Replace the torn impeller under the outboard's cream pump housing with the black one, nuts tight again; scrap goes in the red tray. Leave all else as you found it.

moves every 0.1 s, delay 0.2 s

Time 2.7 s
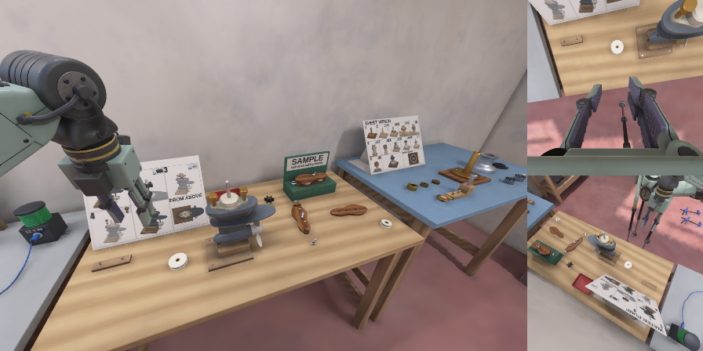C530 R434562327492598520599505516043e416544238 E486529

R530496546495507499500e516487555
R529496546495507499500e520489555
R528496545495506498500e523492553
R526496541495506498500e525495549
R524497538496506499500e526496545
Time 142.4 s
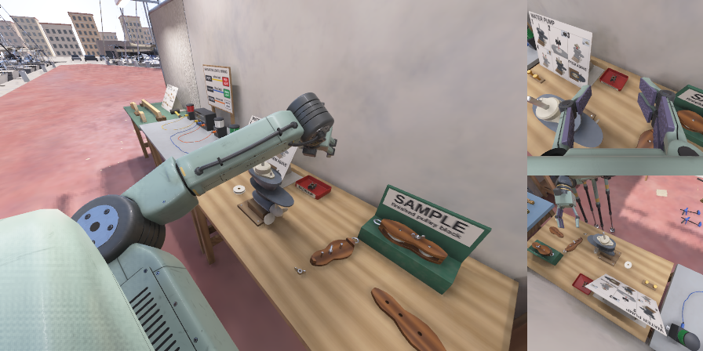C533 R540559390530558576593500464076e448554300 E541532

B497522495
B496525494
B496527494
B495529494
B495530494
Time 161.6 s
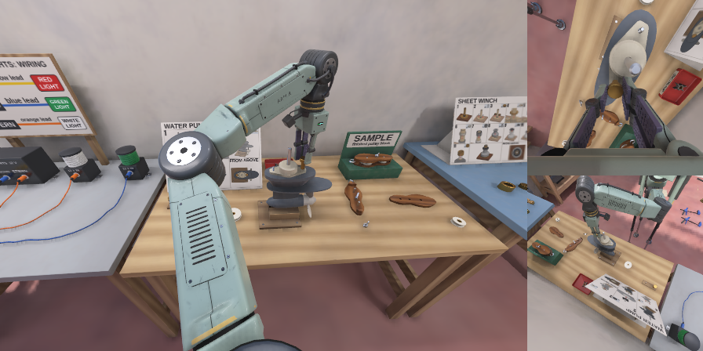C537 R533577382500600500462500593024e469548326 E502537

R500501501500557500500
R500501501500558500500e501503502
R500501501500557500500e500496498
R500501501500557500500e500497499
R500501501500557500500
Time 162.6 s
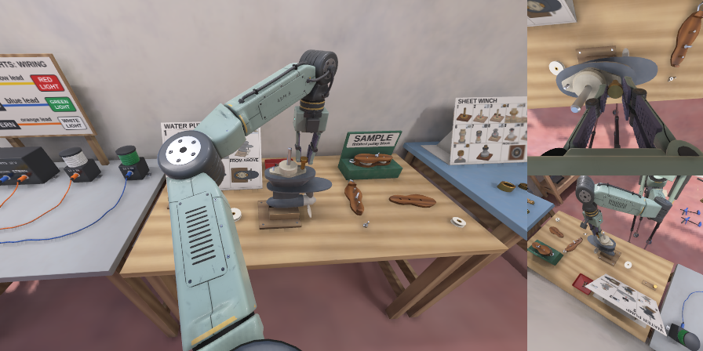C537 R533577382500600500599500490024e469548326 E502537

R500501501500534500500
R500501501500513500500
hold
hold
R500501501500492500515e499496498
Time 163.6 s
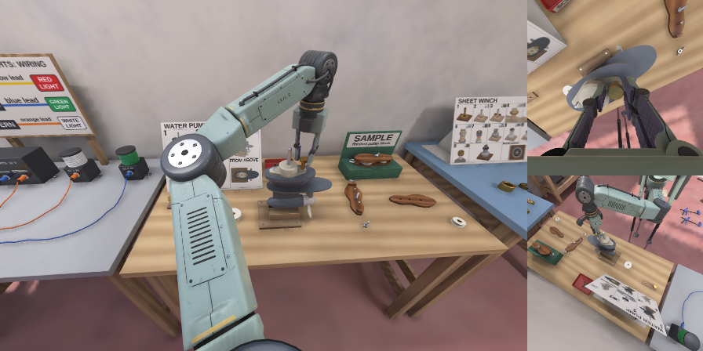C537 R533577382500600500590500456030e470549326 E502537

R500500500500442500500
R500500501500442500500e500489495
R500500500500441500500
R500500500500441500500e500488494
R500500500500443500500
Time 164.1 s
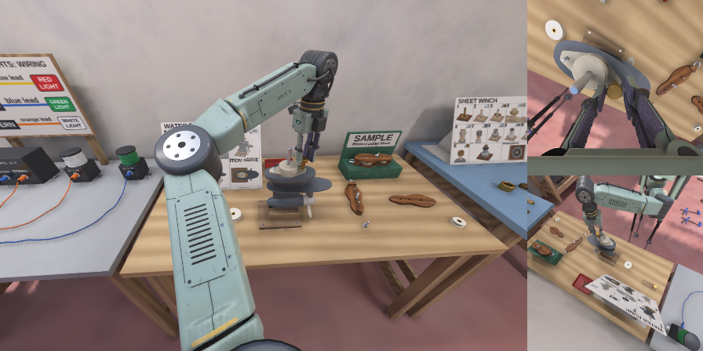C537 R533577382500600500578500563030e469544324 E502537

R500499500500442500500e501487494
R500500500500442500500
R500500500501443500500e500496498
R500500500500443500500
R500500500500442500500e500501501
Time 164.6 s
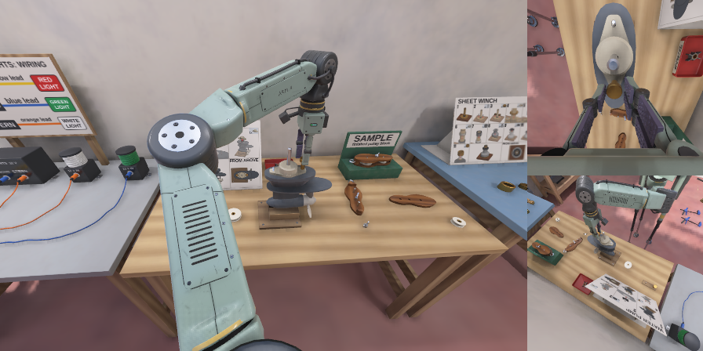C537 R533577382500600500485500599030e469538322 E502537

R500500500500442500500
R500500500500442500500
R500500500500443500500e500502500
R500500500500442500500
R500501500500443500500
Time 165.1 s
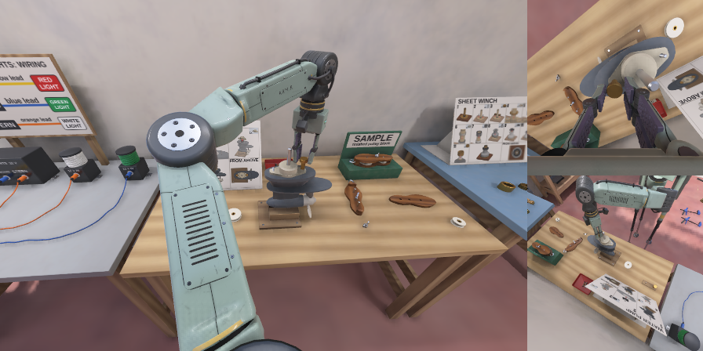C537 R533578382500600500411500546030e470538321 E502537

R500499500501443500500e499500500
R500500500501442500500
R500501500500443500500e499504502
R500500500500442500500
R500500500500446499500
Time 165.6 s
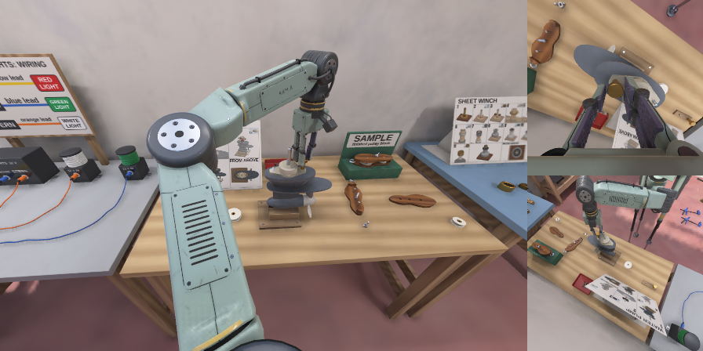C537 R533577382500600501416500447030e469538321 E502537

R500499500500466500500
R500500500500486500500
hold
hold
R500499499500509500470
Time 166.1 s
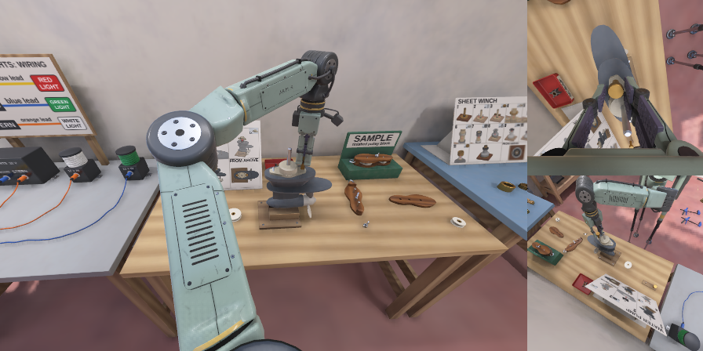C537 R533577382500600500473500404030e470537321 E502537

R500499499500519500500
R500500500500535500500e499506502
R500501500500549500500
R500501500500556500500e499511505
R500501500500558500500
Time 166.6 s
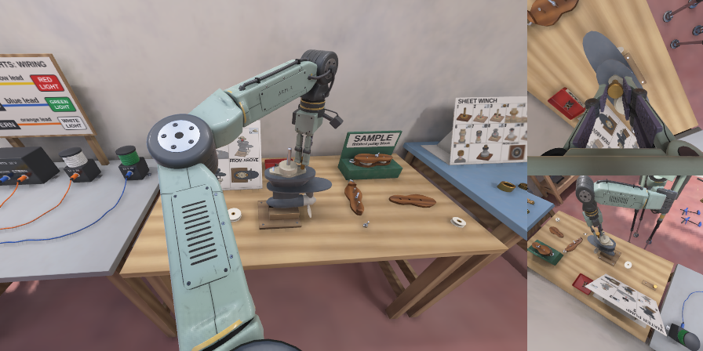C537 R533577382500600500441500420024e469539322 E502537

R500501500500558500500e499510505
R500501500500559500500
R500501500500558500500e501511506
R500501501500558500500
R500501501500558500500e501508504
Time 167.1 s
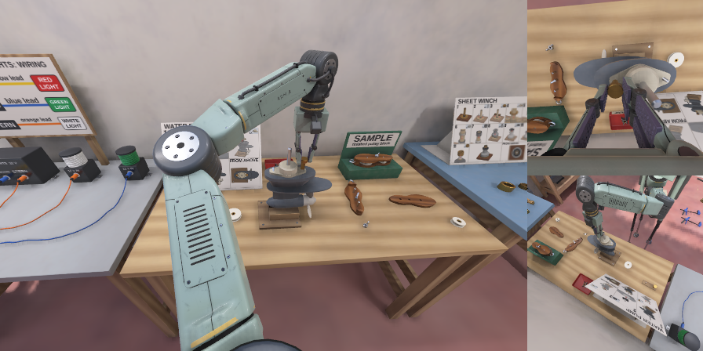C537 R533577382500600500401500511024e469545324 E502537

R500501501500557500500
R500501501500559500500e501501501
R500501501500557500500e500495498
R500501501500556500500
R500501501500558500500e501502501
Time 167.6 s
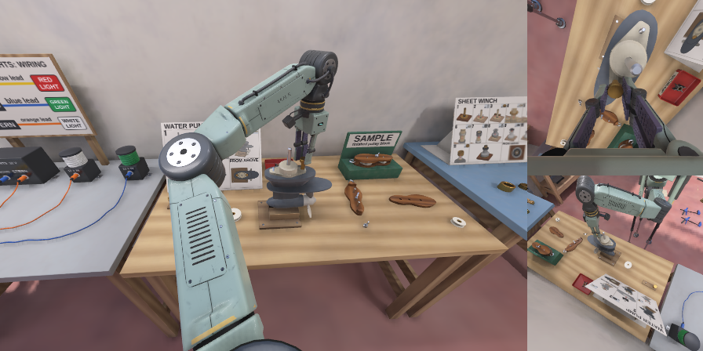C537 R533577382500600500460500592024e469549326 E502537

R500501501500558500500e500496498
R500501501500558500500e500497499
R500501501500558500500
R500501501500557500500e500500500
R501501501500558500500e499495497
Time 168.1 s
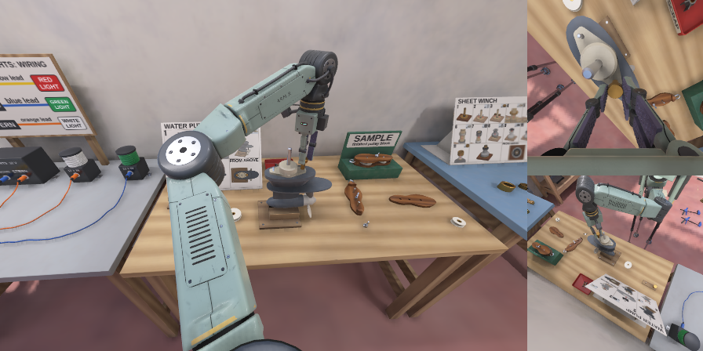C537 R533577382500600500559500581024e469548326 E502537

R501501501500558500500
R500501501500558500500e500506502
R500501500500558500500
R501501500500557500500e499497498
R501501500500553500500e499494497
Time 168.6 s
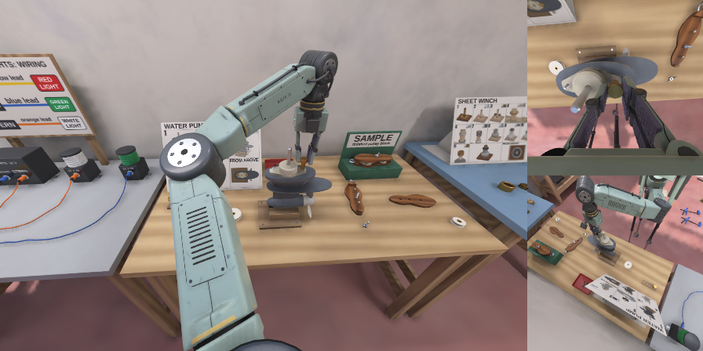C537 R533577382500600500599500489024e469549326 E502537

R501501500500535500500
R500501500500514500500
R500501500500503500500
hold
hold
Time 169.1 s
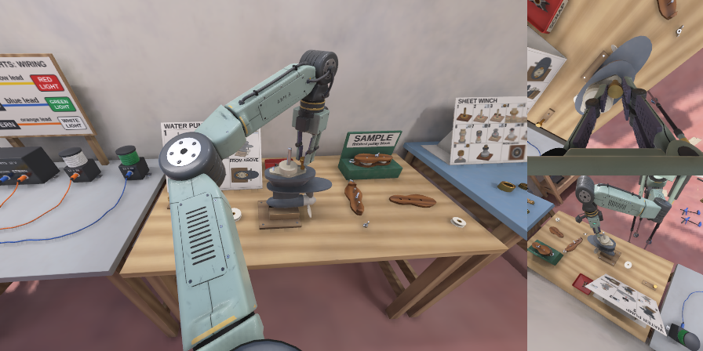C537 R533577382500600500575500434024e469548326 E502537

R501501500500491500515
R501501500500481500506
R500500500500465500500e499493497
R500499500500451500500
R499499500500444500500e499489495
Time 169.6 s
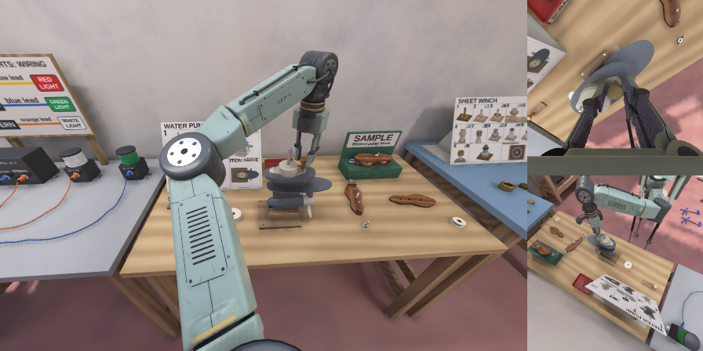C537 R533578382500600500586500448030e469548326 E502537

R500501500500442500500
R499500500501442500500e499489495
R500499500501443500500e499488494
R500499500500442500500
R501500500500442499500e501488494
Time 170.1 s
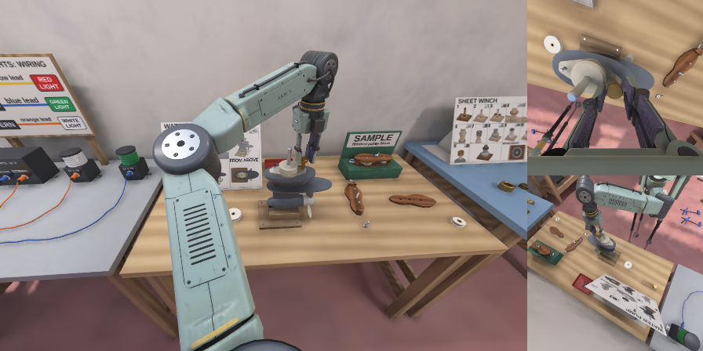C537 R533578382500600500589500545030e469544324 E502537

R500501500500443500500
R500499500500442500500e500496498
R500499500500443500500
R500501500500442500500
R500501500500442500500e499501499
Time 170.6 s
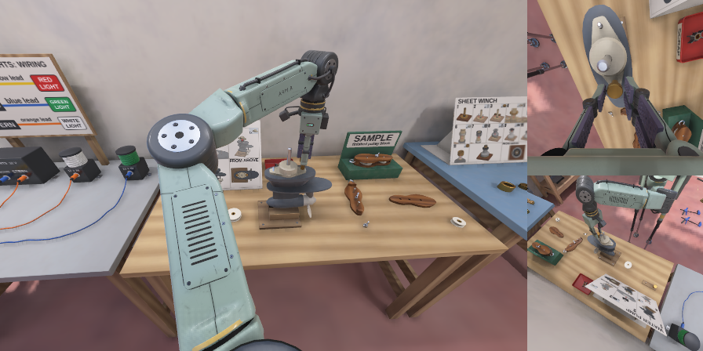C537 R533577382500600500517500599030e469539322 E502537

R500500500500442500500
R500500500500443500500e499503501
R500499500500442500500
R500500500500443500500
R500500500500442500500e499501499
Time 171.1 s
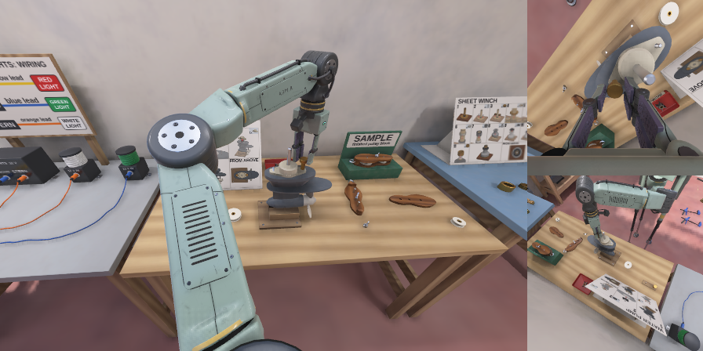C537 R533578382500600500417500555030e469539321 E502537

R500500500501443500500
R500501500500442500500e499504501
R500499500500441500500
R500500500500443500500
R500500500500443500500e499501500
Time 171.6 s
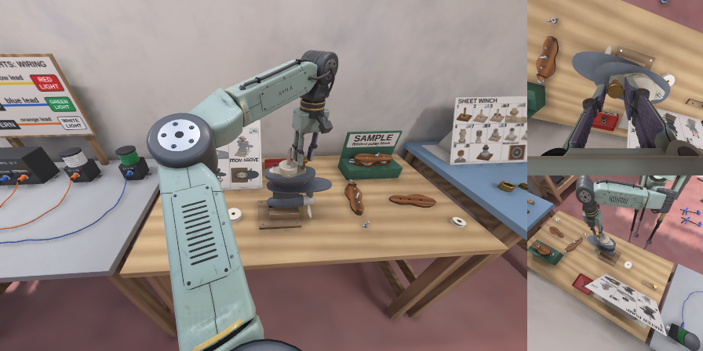C537 R533577382500600500411500455030e469538321 E502537

R500500500500447500500
R500501500500466500500
hold
R500500500501498500500
hold
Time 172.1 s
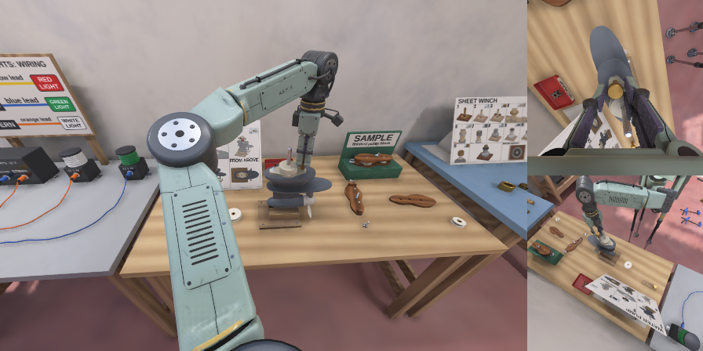C537 R533578382500600500472500404030e470538321 E502537

R500500500500500500500
R500500500500501500470
R500500500500508500500
R500500500499518500500
R500500501499535500500
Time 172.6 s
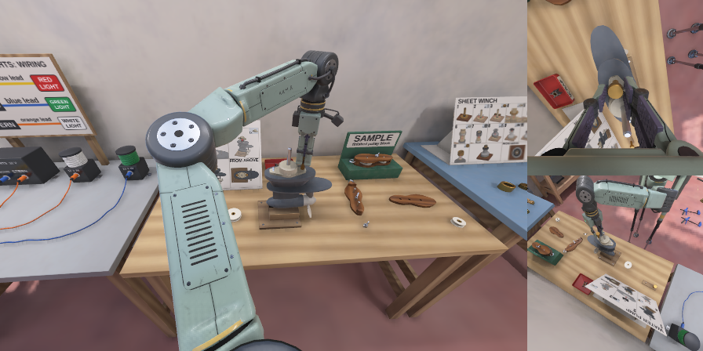C537 R533577382500600501471500404026e469538321 E502537

R500500500500549500500e499509504
R500500500500555499500
R500500501500558499500e499510505
R500500501500559500500
R500500501501557500500e500509504
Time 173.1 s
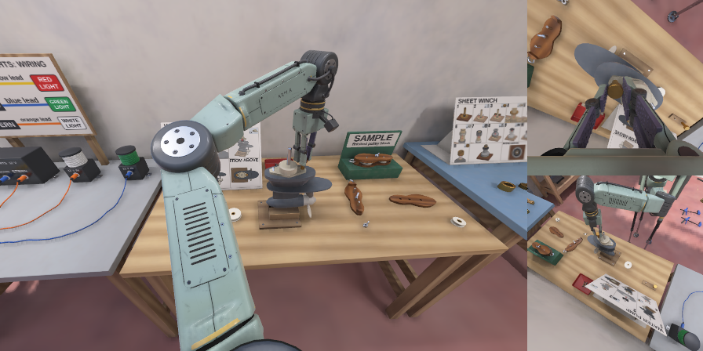C537 R533577382500600500413500451024e469542323 E502537

R500500501500557500500
R500500501500558499500e500509504
R500500501500558499500
R500500501500557499500e499501500
R500500501500558499500e499496498
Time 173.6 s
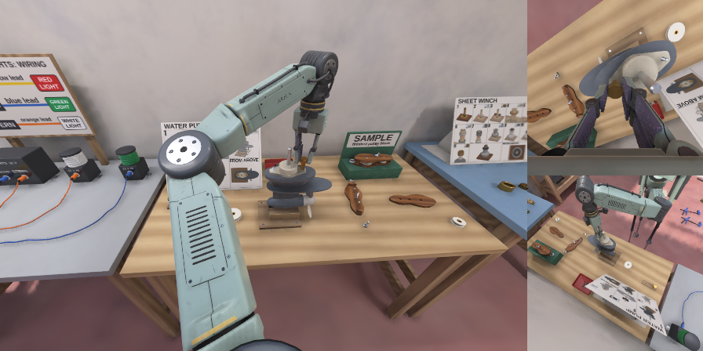C537 R533578382500600500413500550024e469547326 E502537

R500500501500558499500
R500500501500559499500e500506502
R500500501500557499500e499496498
R500500501500557500500e500497499
R500500501500558500500e501503502
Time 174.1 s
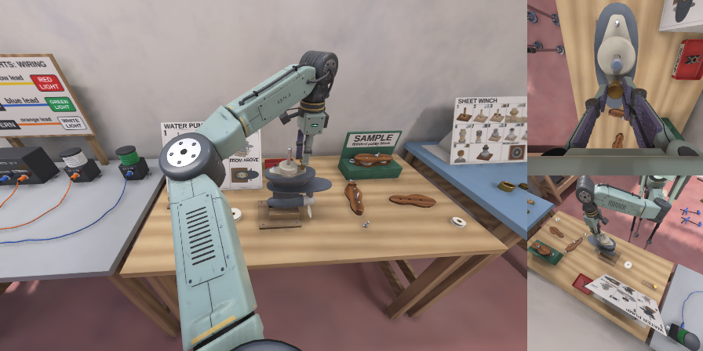C537 R533577382500600500500500600024e469549326 E502537

R500500501500557500500e501503502
R500500501500558500500e500495498
R500500501500558500500e500497499
R500500501500558500500
R501500501500558500500e501500500
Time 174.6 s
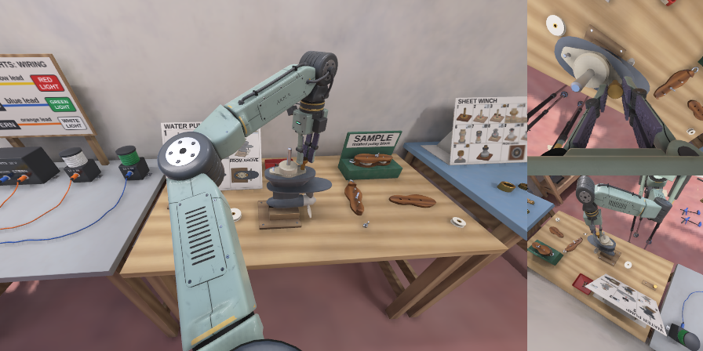C537 R533578382500600500586500550024e469548326 E502537

R501500501500557500500e500494497
R500500500500557500500
R500500500500554500500e500505502
R500500500500535500500
hold
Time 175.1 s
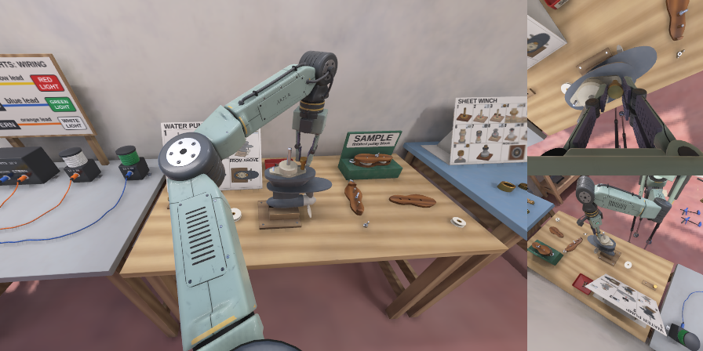C537 R533578382500600500587500451024e469548326 E502537

R500500500500502500500
hold
R500500500500499500514
R500500500500492500506
R500500500500482500500
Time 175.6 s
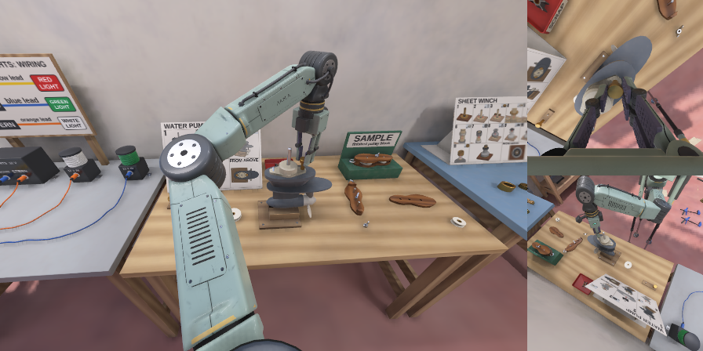C537 R533578382500600500575500434024e469549326 E502537

R500500500500465500500e500494498
R500500500500451500500
R500500500500445500500e499490496
R500500500500442500500
R500499500500443500500e500488495
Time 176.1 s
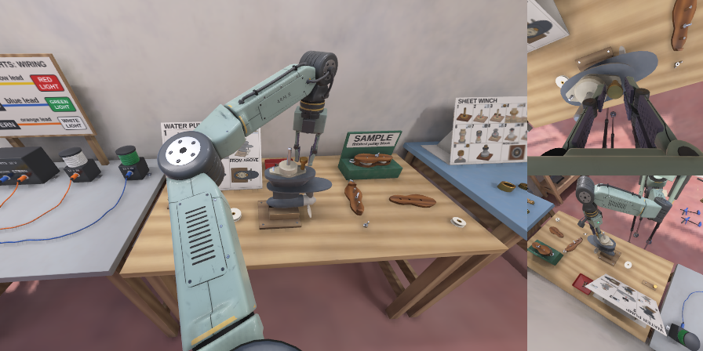C537 R533578382500600500597500474030e469548326 E502537

R500500500500442500500
R500500500500443500500e500488494
R500500500500442500500
R500499500500442500500e501487493
R500500500500443500500
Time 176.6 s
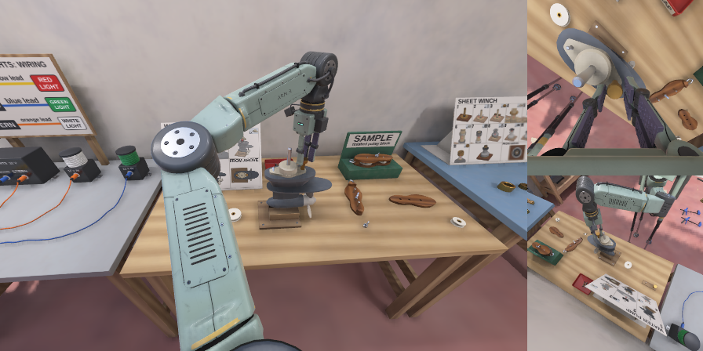C537 R533578382500600500563500578030e469542323 E502537

R500500500500442500500e500497498
R500500500500443500500
R500500500500442500500
R500499500500443500500e499500500
R500500500500441500500
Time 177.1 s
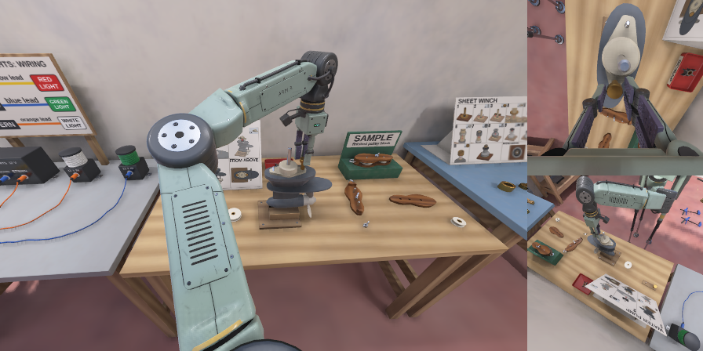C537 R533578382500600500465500594030e469538321 E502537

R500501500500443500500e499504501
R500500500500442500500
R500500500500443500500e500502501
R500499500500443500500
R500500500500441500500
